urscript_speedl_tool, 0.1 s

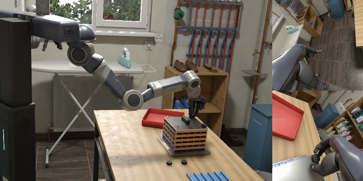R 323 605 1714, 1 100 0, 49 0 87, 26, tips 16 26 124, 24 67 125, 6 67 125, -9 40 57, -22 40 53. L -466 382 2100, 0 100 0, -67 0 -74, 96, tips 15 12 123, 21 -106 124, 4 -106 125, -13 -107 122, -28 -104 102. Base. Camera 746, 2 28 96, 100 -6 0

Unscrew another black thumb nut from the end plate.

speedl(in_tool([0.000, 0.000, 0.000, 0.00, 0.00, 0.00]), a=5) # right
rq_move(184) # right
set_thumb([0.000, 0.000, 0.000]) # right
set_index([0.000, 0.000, 0.000]) # right
set_middle([0.000, 0.000, 0.000]) # right
set_ring([0.000, 0.000, 0.000]) # right
set_little([0.000, 0.000, 0.000]) # right
speedl(in_tool([0.000, 0.000, 0.000, 0.00, 0.00, 0.00]), a=5) # left
rq_move(0) # left
set_thumb([0.000, 0.000, 0.000]) # left
set_index([0.000, 0.000, 0.000]) # left
set_middle([0.000, 0.000, 0.000]) # left
set_ring([0.000, 0.000, 0.000]) # left
set_little([0.000, 0.000, 0.000]) # left
set_base([0.000, 0.000, 0.00])
